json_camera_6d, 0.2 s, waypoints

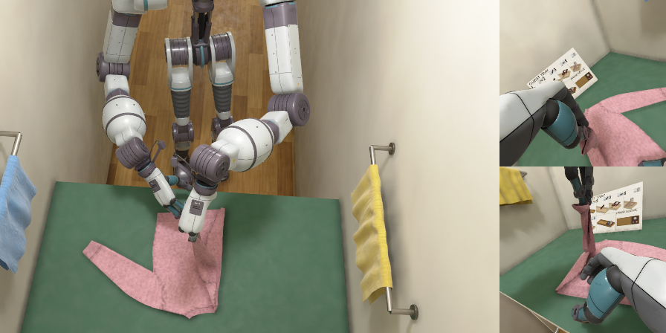R -211 111 1627, 63 27 73, 13 89 -45, 60, tips 21 18 153, 30 98 155, 6 98 154. L -175 185 1392, -11 45 89, 20 -86 46, 0, tips 20 -42 152, 26 -59 154, 7 -57 153. Base. Camera 2385, 11 -45 -88
{"right": {"position": [-0.211, 0.111, 1.627], "rotation": [0.769, -0.376, -0.517, 0.132, 0.885, -0.446], "gripper": 0.060, "thumb": [0.021, 0.018, 0.153], "index": [0.030, 0.098, 0.155], "middle": [0.006, 0.098, 0.154]}, "left": {"position": [-0.175, 0.185, 1.392], "rotation": [-0.974, -0.226, -0.010, 0.196, -0.864, 0.464], "gripper": 0.000, "thumb": [0.020, -0.042, 0.152], "index": [0.026, -0.059, 0.154], "middle": [0.007, -0.057, 0.153]}, "base": [0.000, 0.000, 0.000]}

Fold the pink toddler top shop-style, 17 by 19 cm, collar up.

{"right": {"position": [-0.211, 0.111, 1.627], "rotation": [0.769, -0.376, -0.517, 0.133, 0.885, -0.446], "gripper": 0.060, "thumb": [0.021, 0.018, 0.153], "index": [0.030, 0.098, 0.155], "middle": [0.006, 0.098, 0.154]}, "left": {"position": [-0.183, 0.187, 1.397], "rotation": [-0.975, -0.222, -0.012, 0.191, -0.865, 0.464], "gripper": 0.000, "thumb": [0.024, -0.066, 0.144], "index": [0.029, -0.043, 0.146], "middle": [0.007, -0.052, 0.150]}, "base": [0.000, 0.000, 0.000]}
